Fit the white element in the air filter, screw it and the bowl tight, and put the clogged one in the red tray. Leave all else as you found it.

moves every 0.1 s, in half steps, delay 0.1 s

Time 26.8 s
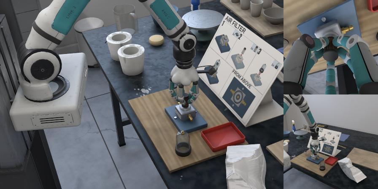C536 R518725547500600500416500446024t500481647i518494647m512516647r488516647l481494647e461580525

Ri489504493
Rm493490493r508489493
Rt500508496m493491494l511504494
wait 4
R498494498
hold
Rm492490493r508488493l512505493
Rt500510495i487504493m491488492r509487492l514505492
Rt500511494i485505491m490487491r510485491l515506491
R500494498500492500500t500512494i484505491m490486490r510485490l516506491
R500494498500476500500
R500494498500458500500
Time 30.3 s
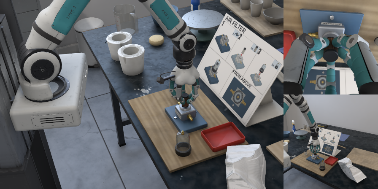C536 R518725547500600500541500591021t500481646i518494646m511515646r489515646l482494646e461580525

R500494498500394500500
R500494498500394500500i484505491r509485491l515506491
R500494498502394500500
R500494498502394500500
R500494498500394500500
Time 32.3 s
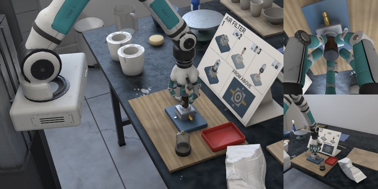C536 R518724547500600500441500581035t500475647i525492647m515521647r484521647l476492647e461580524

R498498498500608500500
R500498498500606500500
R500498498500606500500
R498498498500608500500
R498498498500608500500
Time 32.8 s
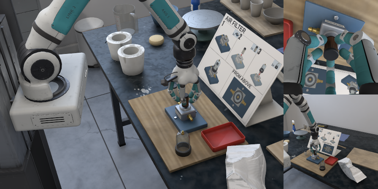C536 R518724547500600500537500593035t500475647i525492647m515521647r484521647l476492647e461580525

R498498498500606500500
R498498498502606500500
R498498498502608500500
R499498496500608500500
R499498496500606500500
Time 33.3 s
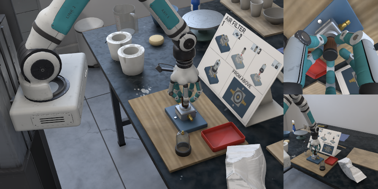C536 R518724547500600500598500518035t500475647i525492647m515521647r484521647l476492647e461580524

R498498498500606500500
R498498498500608500500
R498498498500608500500t500503500i498501500m498498500r502498500l502501500
R498498498500606500500t500505500i495502500m497495500r503496500l505502500
R500498498500594500500t500505500r503496500
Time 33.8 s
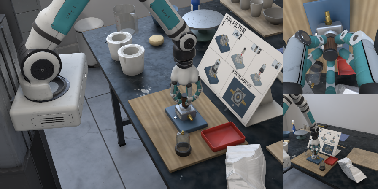C536 R518724547500600500568500427033t500476647i524492647m514520647r485520647l477492647e461580524

R500498498500560500500t500505500i495502500m497495500r503496500l505502500
R498498498500528500500t500505500i495502500m497495500r503496500l505502500
Rt500501499m498498499l502500499
Rt500504497i495501497m496495496r504495496l507501496
Rt500508495i491503494m493491493r506491493l511502493
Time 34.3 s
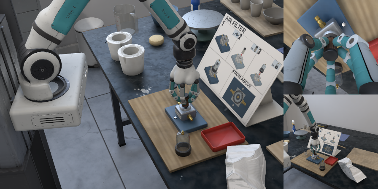C536 R518724547499600500535500406024t500480647i519494647m512516648r488516648l480495647e461580524

Rt500510495i489503493m492489493r507489493l514503493
Rr507490494l513503494
Rl512503494
R500496498500470498500
R500496498500428498500
R500496498502404500500
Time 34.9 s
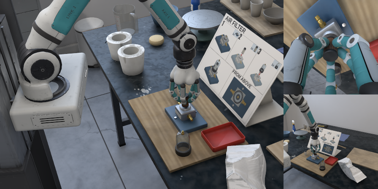C536 R518724547500600500543500410022t500481646i518494646m511515646r489515646l482494646e461580525

R500496498500396500500t500510495i488504493m492489492r508489493l514504492
R500496498500396500500t500512494i485505492m490487491r509487491l517505491
R498496498500396500500i485505491m490486490r510486490l517505490
R500496498500398500500
R500496498500398500500
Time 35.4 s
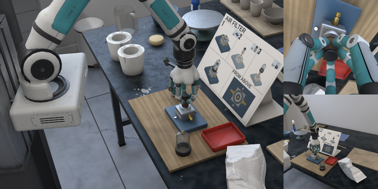C536 R518724547500600500598500482021t500481646i518495646m511515646r489515646l482494646e461580525

R500494498502396500500r509487491
R500494498502396500500
R500496498500396500500
R500496498500396498500
R500494498500398498500
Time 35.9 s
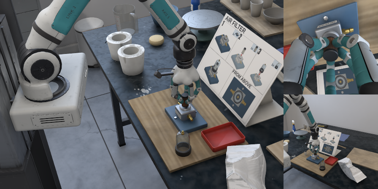C536 R518724547499600500570500571021t500481646i518494646m511515646r489515646l482494646e461580525

R500494498500398500500
R500494498500396500500
R500494498502396500500
R500494498502396500500
R500494498500396500500
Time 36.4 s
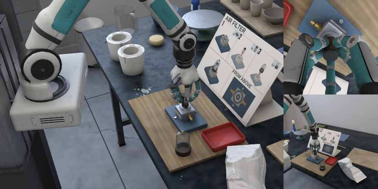C536 R518724547500600500481500598021t500481646i518495646m511515646r489515646l482494646e461580524

R500494498500398498500
R500494498500398500500
R500494498500396500500t500511494i486503492m490488491r508487492l515505491
R500494498502396500500t500505498i493502497m496494497r504494497l507502497
R500494498502398500500t500499500i501500500m500499500r501500500l500499500
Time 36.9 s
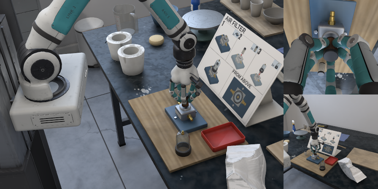C536 R518724547500600499408500540021t500481646i518495646m511515646r489515646l482495646e461580525

R500496498500422500500m501500500r500500499
R498496498500458500500t500499500r500500499l499500500
Ri500499499m500500499r500500499l499500499
R498498498500504500500t500498499i501499499m501501499r499501499l498500499
R498498498500534500500t500495500i504498500m502503499r498503500l496499500
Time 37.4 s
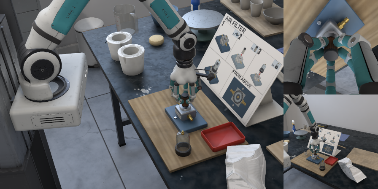C536 R518724547500600500401500484026t500480647i520495646m512517647r488517646l480494647e461580524

R498498498500574500500t500496500m503503499r497503500l497499500
R498498498500600500500i502499500m502502500r499502500
R498498498500606500500t500499500i501499500r499501500l499499500
R498498498500606500500
R498498498500608500500i501499501m500501501r499501501l499499501
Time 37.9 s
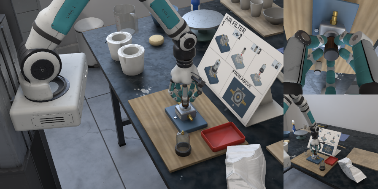C536 R518724547500600500413500549033t500475646i523493646m515520646r486520646l477493646e461580524

R497498496500608500500
R497498496500606500500t500499500
R500498498500606500500
R500498498500608500500
R498498498500608500500
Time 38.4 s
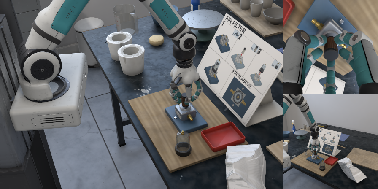C536 R518724547500600500495500600035t500474646i524492647m515521647r485521647l476492647e461580524

R498498498500608500500
R498498498500606500500
R498498498500606500500
R498498498500608500500
R498498498500608500500
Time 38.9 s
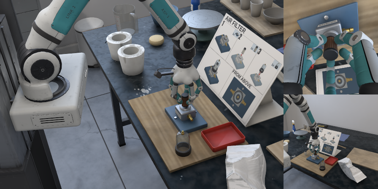C536 R518724547500600500582500557036t500474646i524492647m515521647r485521647l476492647e461580524

R500498498500606500500
R500498498500606500500
R498498498500608500500
R498498498502608500500i499501500m499499500l501500500
R498498498502606498500t500503501i496502500m497496500r503497500l505501500
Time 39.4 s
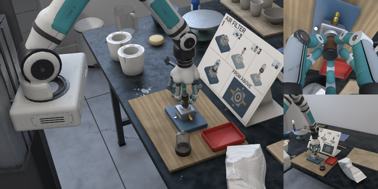C536 R518724547499600500592500461036t500474646i524492647m515521647r485521647l476492647e461580525

R497498496500606500500t500507501i495502500m497495500r503496500l506502500
R498498498500582500500t500505500i495502500m497495500r503496500
R500498498500546500500t500506500i494502500m496495500r503495500l506502500
R500498498500518500500t500505500r503495500l502501500
Rt500505498i495502497m496495497r503495497l507502496
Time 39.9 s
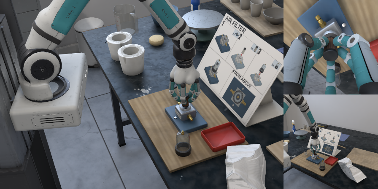C536 R518724547500600500537500407025t500480647i519494647m512516647r488517647l480494648e461580524

Rt500509494i489504492m492490492r507490492l514504491
Rt500511493i486505491m490487490r509488491l517505490
Rt500508495i490503494m493491493r507491494l513504493
R498496498500472500500t500509495i489503494m493490493r507491494l513504493
R498496498500432500500
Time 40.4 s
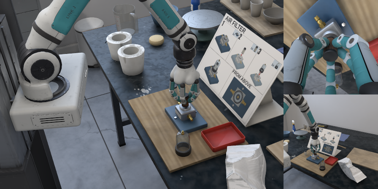C536 R518724547500600500535500406022t500481646i517494646m511515646r489516646l481494647e461580524

R498496498500406500500
R500496498502398500500t500510495i487504493m491489493r508489493l515505492
R500496498502396500500t500512494i485505491m490486491r510487491l518505490
R500496498500396498500t500513493i484505491m489486490r510486491l519506489
R500496498500396498500
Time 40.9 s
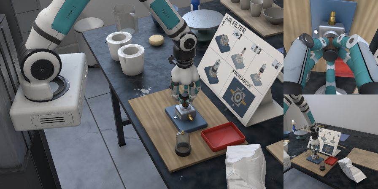C536 R518724547499600500592501461022t500481646i517495646m511515646r489515646l482494647e461580524

R500496498500396500500r510487491
R500496498500398500500
R500496498502398500500
R500496498502396500500
R500496498500396500500
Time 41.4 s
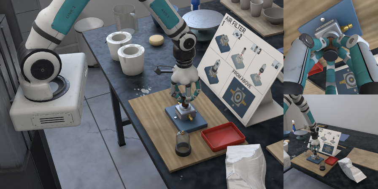C536 R518724547500600500584500554021t500481646i517494646m511515646r489515646l482494646e461580524

R500496498500396498500
R500496498500398498500
R500496498500398500500
R500496498500396500500
R500496498502396500500
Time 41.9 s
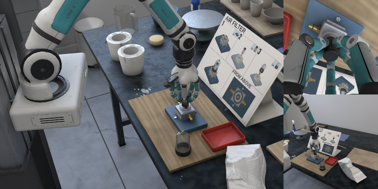C536 R518724547500600500503500600021t500482646i517495646m511515646r489515646l482494646e461580524

R500496500500396500500
R500496500500398500500
R500496500500398500500
R500496498502396500500i484504491m490486490r509487491l517505490
R500494498502396500500t500506497i492502496m495493496r504493496l508503496
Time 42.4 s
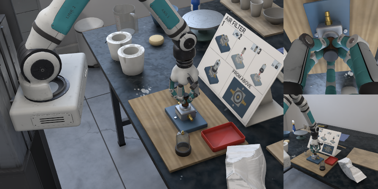C536 R518724547500600500419500559021t500482646i518495646m511515646r489516646l482495646e461580525

R500494498500396500500t500499500i500500501m500499500r500499500l500499500
R498496500500418498500i501500500m500501500r500501500
R498496500500456500500t500499500l500499500
R498498498500486500500t500499500i500499499m500500499r500500499l499500500
R498498498502502500500t500498499i501499499m501500499r499501499l498500499
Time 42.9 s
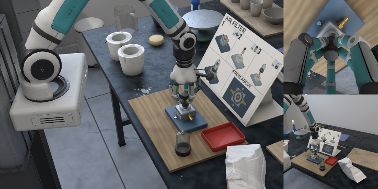C536 R518724547500600500401500485025t500480646i520495647m513517647r488517647l481493647e461580525

R498498498502530500500t500495500i504498499m503503499r497504499l495499499
R499498496500570500500i505497500m503504499r497504500l495499500
R497498496500598500500
R498498498500606500500i502499500m501502500r499501501
R498498498500608500500i500500501l499499500
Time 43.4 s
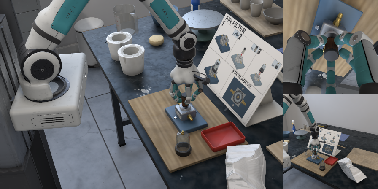C536 R518724547500600500404500529034t500475646i524492646m515520646r486521646l476493646e460580524

R498498498500608500500
R498498498500606500500
R498498498500606500500
R498498498500608500500
R498498498500608500500
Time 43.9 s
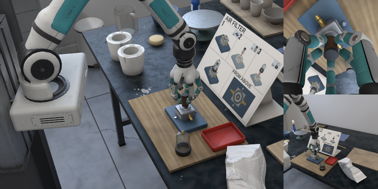C536 R518724547500600500473500596035t500475646i524492647m516521646r485521646l476492646e460580524

R498498498500606500500
R500498498500606500500
R500498498500608500500
R497498496502608500500
R497498496502606500500
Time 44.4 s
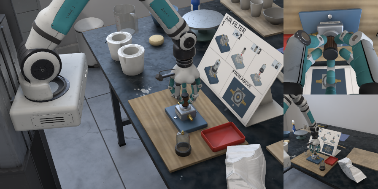C536 R518724547500600500568500574035t500475646i524492647m516521646r485521646l475492646e460580525

R498498498500606500500
R498498498500608500500
R498498498500608500500
R500498498500606500500
R500498498500606500500
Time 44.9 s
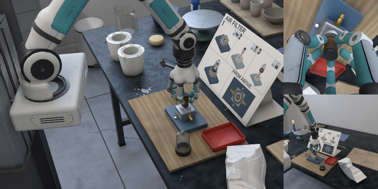C536 R518724547500600500598500482035t500475646i524492647m516521646r485521646l475492646e460580524

R498498498500608500500t500503500i496502499m499498500r502497500l503501500
R498498498500608500500t500505500i494502499m496496500r502496500l506502500
R498498498502586500500m495493500r502496500l504502500
R498498498502548500500t500505500i495501500m497497500r503496500l505502500
R497498496500520500500t500505500i496501500m498497500r503496500l505502500
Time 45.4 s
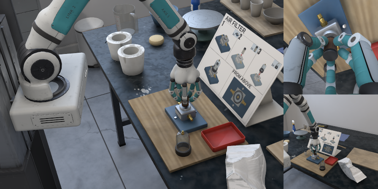C536 R518724547500600500543500410028t500479646i520494646m513518646r487518647l479493647e461580524

Rt500502500m500501500r502498500
Rt500504497i494503496m496494496r504494496l506502496
Rt500509494i487505492m491488492r507489492l513503492
Rt500513493i482506489m488484490r510485489l517505489
Rm489486491
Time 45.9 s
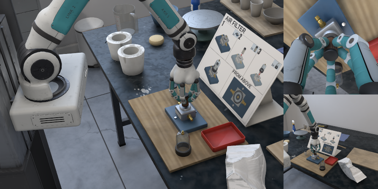C536 R518724547499600500535500406023t500481646i518494646m512515646r489516646l482494646e461580524

R500496498500492498500t500512494
R500496498500456498500i484506490m490487491r509487491
R498496498500418500500
R500496498500402500500
R500496498500398500500
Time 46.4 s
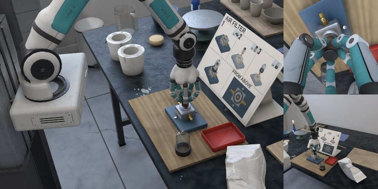C536 R518724547500600500563500422021t500482646i517494646m511515646r489515646l482494646e460580524

R500496498500396500500
R500496498500396500500
R500496498500396500500
R500496498500398500500
R500496498502398500500
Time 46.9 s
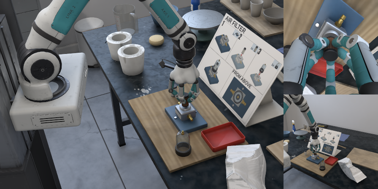C536 R518724547500600500600500507021t500481646i517494646m511515646r488515646l482494646e461580524

R500496498502396500500
R500496498500396498500
R500496498500396498500
R500496498500398500500
R500496498500398500500t500512493m492486491r510487491l516506490
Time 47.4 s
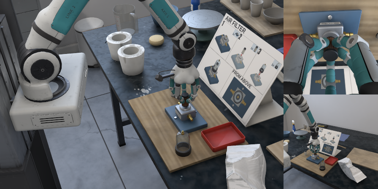C536 R518724547500600500550500586021t500481646i517494646m511515646r489515646l482494646e460580524

R500496498500396500500
R500496498500396500500
R500496498502396500500
R500496500502396500500
R500496500500398498500
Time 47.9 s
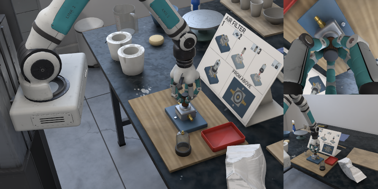C536 R518724547499600500457500590021t500482646i517494646m511515646r489516646l482495646e461580524

R500494498500398498500
R500492498500396500500
R500490498500396500500
R498490498502402500500
R498490498502436500500
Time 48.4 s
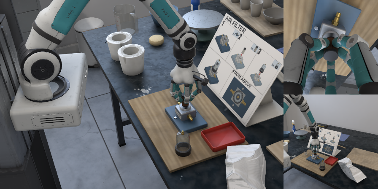C536 R518724547499600499401500516021t500482646i517494646m512515646r489516646l482495646e460580524

R498496498500476500500
hold
hold
hold
hold
R498500498
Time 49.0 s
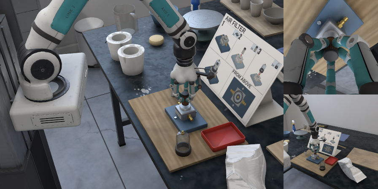C536 R518722547500600500401500487021t500482646i517494646m512515646r489516646l482495646e460579524

hold
R498500498
Ri483506490m490486491r509486491l516504491
hold
hold
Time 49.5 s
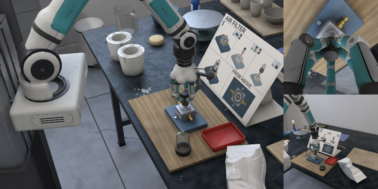C536 R518723547500600500401500487021t500482646i517494646m511515646r489516646l482495646e460579524

R497478496500504500500
R503460491500508500500
R525460469502508498500
R549472447502510500500
R567484429500510500500
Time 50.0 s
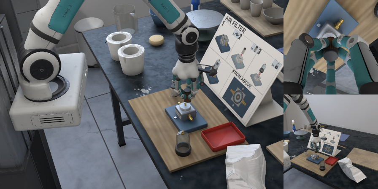C536 R522716543500600500400500492021t500482646i517494646m511515646r489516646l482494646e458577522

R572494422498510500500
R571498420500512500500
R572504422500516500500
R564524428500516500500
R556546439500514498500
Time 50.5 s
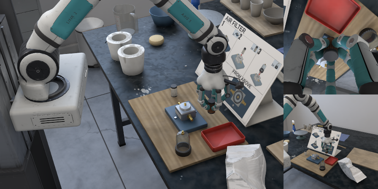C536 R541716522499600500400499505021t500482646i517494646m511515646r489515646l482494646e467582512

R537560459500510498500
R519566478
R505556491498502498500
R497542496498504498500
R498520500
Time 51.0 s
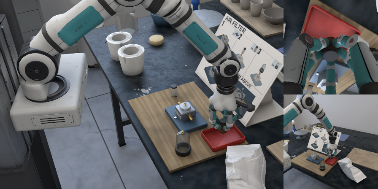C536 R549732514499600500401499512021t500482646i517494646m511515646r489515646l482494646e478595509

R498506500
R498498498
hold
R498500498
R498510498
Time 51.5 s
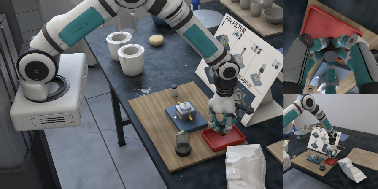C536 R548734515500600500401500513021t500482646i517494646m511515646r489515646l482494646e479597509

R500520498502500500500
R500524498
R498522498
R498516498
R498510498
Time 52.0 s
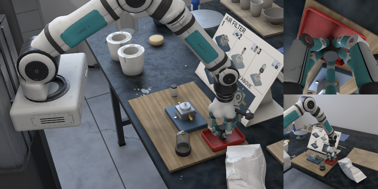C536 R548740515500600500401500513021t500482646i517494646m511515646r489515646l482494646e481600509

hold
hold
hold
R500498498500504500500t500506497i491503495m495493496r505493496l508503496
R500498498500506500500t500501500i499500500m500499500r500499500l501500500
R498498498500506500500t500499500i501500500m500501500r500501500l499500500
